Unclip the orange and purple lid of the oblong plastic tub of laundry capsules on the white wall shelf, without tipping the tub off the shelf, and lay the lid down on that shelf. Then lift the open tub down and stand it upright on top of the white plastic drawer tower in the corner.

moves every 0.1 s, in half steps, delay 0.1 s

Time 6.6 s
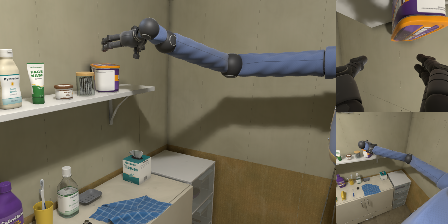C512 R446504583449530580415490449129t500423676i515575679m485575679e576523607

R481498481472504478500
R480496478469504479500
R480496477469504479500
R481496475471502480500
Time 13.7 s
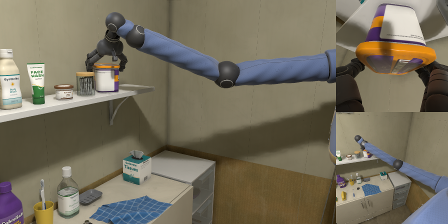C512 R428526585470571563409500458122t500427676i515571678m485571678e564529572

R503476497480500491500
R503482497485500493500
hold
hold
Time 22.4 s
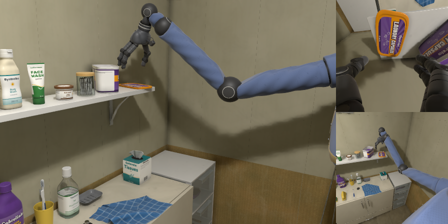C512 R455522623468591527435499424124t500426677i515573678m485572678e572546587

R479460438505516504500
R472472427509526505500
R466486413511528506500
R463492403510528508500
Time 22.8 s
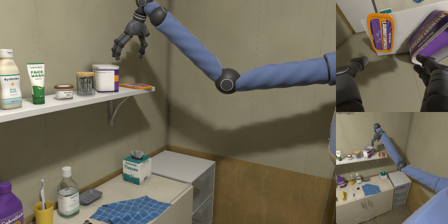C512 R451512613469590531429500429124t500426677i515573678m485572678e568537584

R461496396508526507500
R460494398508524507500
R463496403506522506500
R468496413506520506500
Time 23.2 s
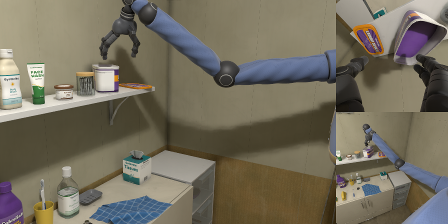C512 R441510591474585545415502448124t500426677i515573678m485572678e565528575

R472494425505518504500
R480496441505514504500
R486496455503510503500
R491498472501506503500
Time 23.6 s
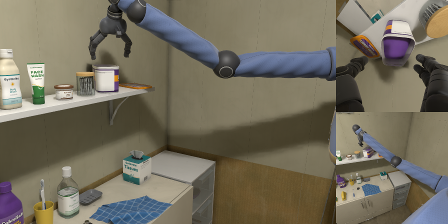C512 R434510575478582553408501460124t500426677i515573678m485572678e562517564

R498496487
hold
hold
hold
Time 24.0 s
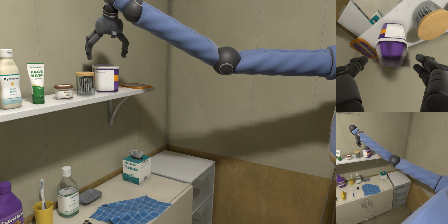C512 R433510571479582554407501463124t500426677i515573678m485572678e561515560

hold
hold
R506498500
hold
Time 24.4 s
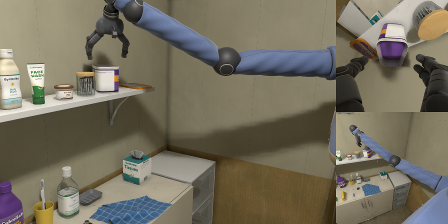C512 R433510571479582554407500463124t500426677i515573678m485572678e561515560

hold
hold
R498516512
R494536525
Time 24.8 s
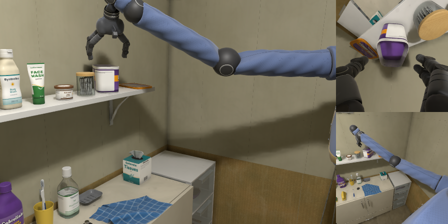C512 R433510572479582554407500463124t500426677i515573678m485572678e561515560

R490554537
R489558540500498500500
R490554537
R493544527
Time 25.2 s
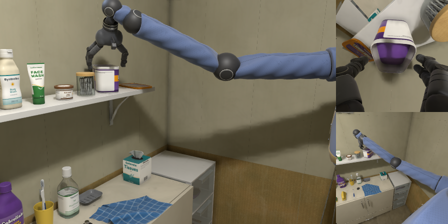C512 R430522580479582553407501462124t500426677i515573678m485572678e562521563

R498530518501498503500
R500520513
hold
R502498501
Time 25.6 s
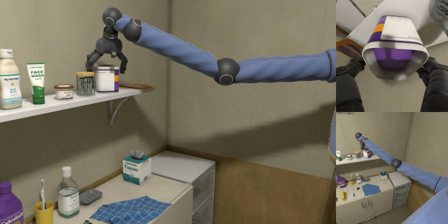C512 R429529584478582553408500461124t500426677i515573678m485572678e563526566

hold
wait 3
R503498497
R501498496
hold
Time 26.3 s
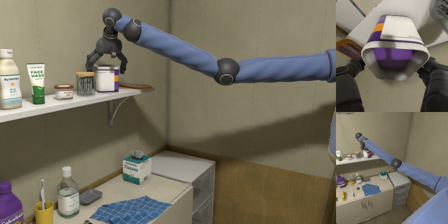C512 R428529584478582553408500461124t500426677i515573678m485572678e563526566

R503496497
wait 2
Rt500509500i500491500m500491500
Rt500512500i500487500m500487500
Rt500511500i500487500m500487500
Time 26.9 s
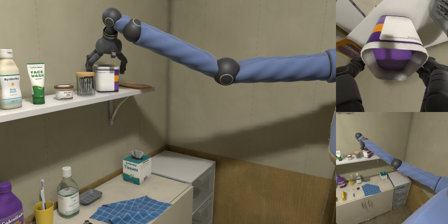C512 R428529584478582553408500461120t500428677i515571678m485571678e563526566

Rt500507500i500487500m500487500
Rt500504500i500499500m500500501
Rt500493500i500499500m500499500
Rt500501501i500496500m500495500
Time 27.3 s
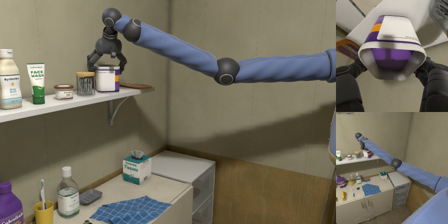C512 R428529584478582553408500461099t500437677i515558678m485559678e563526566

Rt500508501i500489500m500488500
Rt500515501i500486500m500485500
Rt500514500
Rt500519499i500484499m500483499
Ri500484499
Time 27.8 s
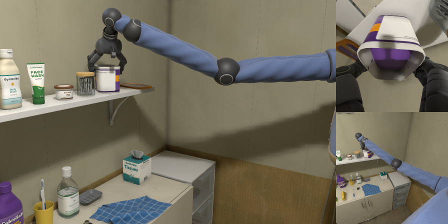C512 R428529584478582553408500461097t500436677i515556678m485556678e563526566

R506482496
R513460494
R522442497
R534438507
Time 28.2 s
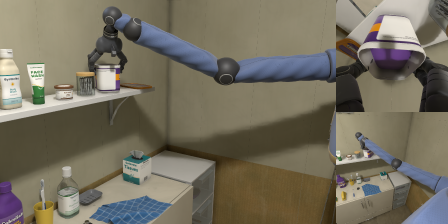C512 R429527584478582553408500461096t500437677i515556678m485556678e563525567

R540452526500498500500
R544472546500490500500
R551488568501486498500
R558494585501484498500
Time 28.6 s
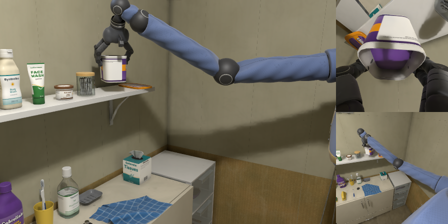C512 R436518589475581553409500458096t500437677i515556678m485556678e565528574

R564494593498484499500
R566494592500484500500
R567494590501486498500e537552561
R566494587501486498500e537548554
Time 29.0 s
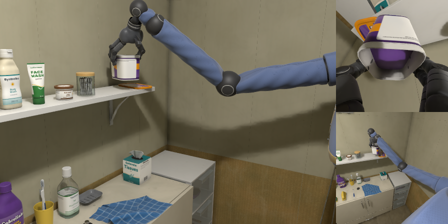C512 R449517608469582549415499447096t500437677i515556678m485556678e572543589

R565492589500484500500e535546548
R563494589500484500500
R563496589501486498500
R563494589503486499500
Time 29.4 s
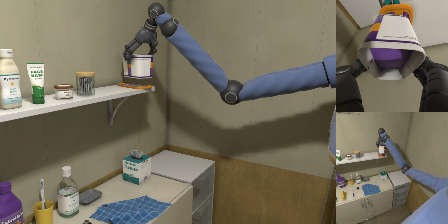C512 R462517628463582544422499437096t500437677i515556678m485556678e579554599

R564496587503486499500
R566502586501484498500
R566512581500484500500
R565526577502482501500
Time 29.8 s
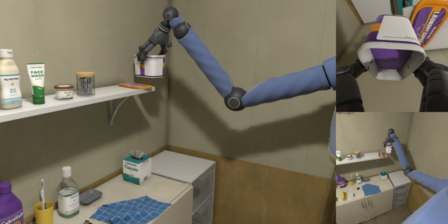C512 R474518645459582540429500429096t500437677i515556678m485556678e585563604

R563542570503486499500
R559558562501492498500
R553572549
R549582536
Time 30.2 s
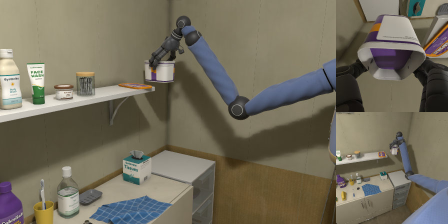C512 R487526662455582535438499421096t500437677i515555678m485556678e591575604

R542590525
R539594515
R535598510
R535600510
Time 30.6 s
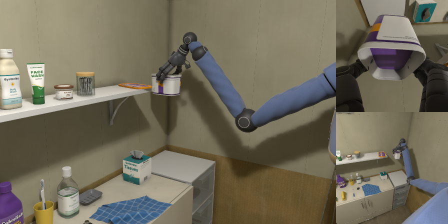C512 R498548671455582535439500421096t500437677i515555678m485556678e601591602

R534598511
R535598510
R535596510
R535598510
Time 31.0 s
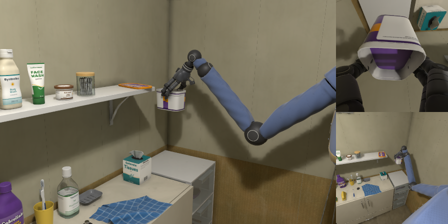C512 R505571674455582535439500421096t500437677i515555678m485556678e613606598

R533598509
R531598508
R529598508
R527600507
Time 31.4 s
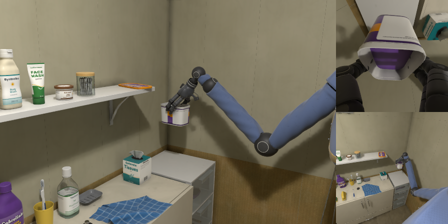C512 R512593677455582535439500421096t500437677i515556678m485556678e625618594

R524600504
R522602503
R518602502
R515602501
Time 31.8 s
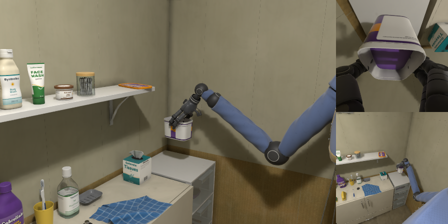C512 R516613679455582535439500421096t500437677i515556678m485556678e637628590

R511598499e546526490
R509592499e539522490
R507578498e532516494
R503562497e523510499
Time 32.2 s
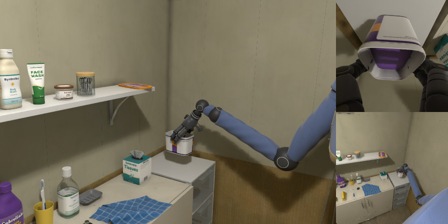C512 R519639680455582534439500421096t500437677i515556678m485556678e648634588

R501546496e515506499
R501530496
R503512497
hold
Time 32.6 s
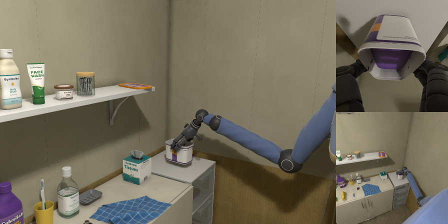C512 R519651680455582535439500421096t500437677i515556678m485556678e652636587

hold
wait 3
R499492496
R497492495
hold
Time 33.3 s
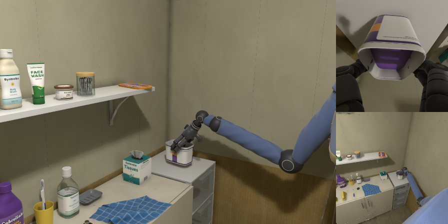C512 R519652680455582535439500421096t500437677i515556678m485556678e652636587

hold
hold
R503496497
R503500497
R501504496502500501500
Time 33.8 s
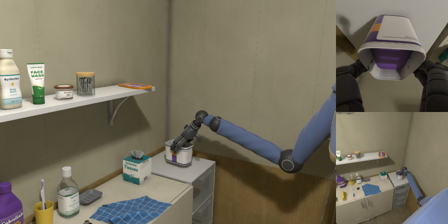C512 R519652680455582535439500421096t500437677i515556678m485556678e652636587

R501504496
R501504496
R501502496
R501504496
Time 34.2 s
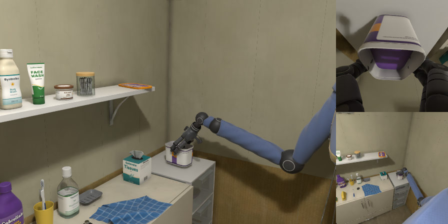C512 R519655680455582535439500421096t500437677i515556678m485556678e653636587

R503504497
R503504497
R501502498
R501502498
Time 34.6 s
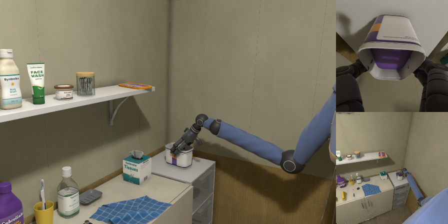C512 R519657680455582535439500421096t500437677i515556678m485556678e654636587

R501504496
R501506496
R501492496
R501492496
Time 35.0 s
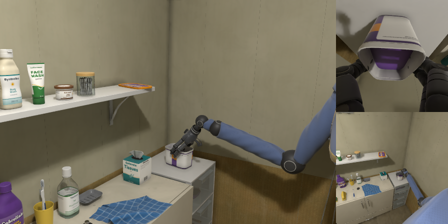C512 R519659680454582535439500421096t500437677i515555678m485556678e655637587

hold
hold
hold
hold
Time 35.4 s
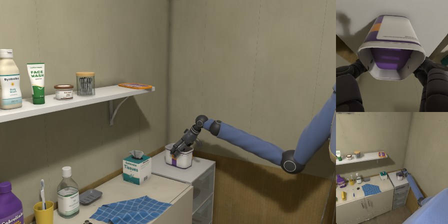C512 R519659680455582535439500421096t500437677i515555678m485556678e655637587

R501496498t500516500i500486499m500486499
Rt500506501i500494500m500494500
R501496496t500499500i500501500m500501500
Rt500498500i500502500m500502500
Rt500498500i500503500m500503500
Rt500497500i500504500m500504500
Rt500490500i500512500m500511500
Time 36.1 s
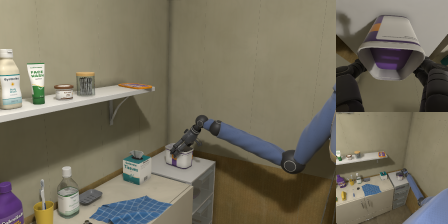C512 R519659680455582535439500421101t500434677i515557678m485558678e655637588

Rt500488499i500514500m500513500
Rt500493500
Rt500499500
Rt500503501
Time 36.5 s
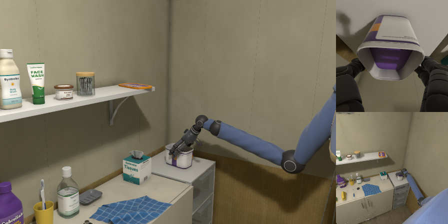C512 R519659680455582535439500421125t500423676i515571678m485570678e655637588

Rt500502500
Rt500501500
R507480492
R518462485
R527442477
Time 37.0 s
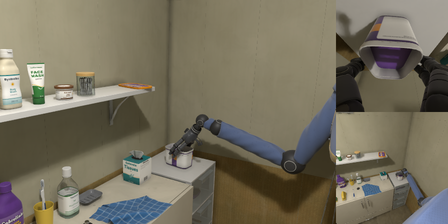C512 R520657679455582535439500421123t500426677i515572678m485572678e655637587

R532430473
R533426471
R533428471
R527436475
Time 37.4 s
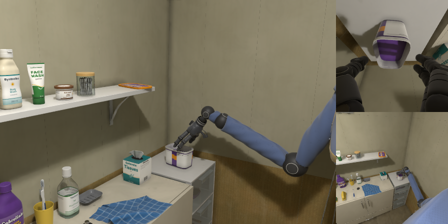C512 R527643674454582535439500421123t500426677i515572678m485572678e656638583

R523448480
R515468486
hold
hold
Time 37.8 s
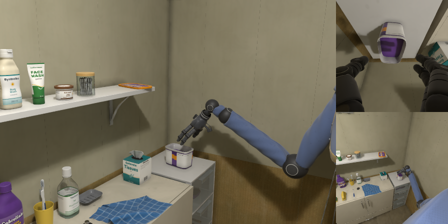C512 R531634670455582535439500421123t500426677i515572678m485572678e655639580

hold
hold
hold
hold
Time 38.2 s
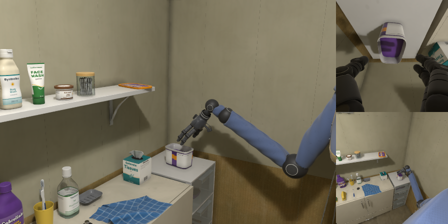C512 R531634671455582535439500421123t500426677i515572678m485572678e655639580

hold
hold
hold
hold
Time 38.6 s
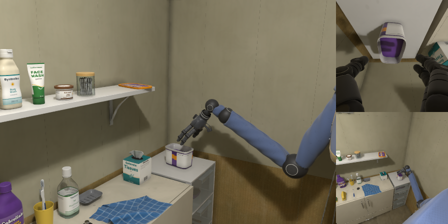C512 R531634671455582535439500421123t500426677i515572678m485572678e655639580

done
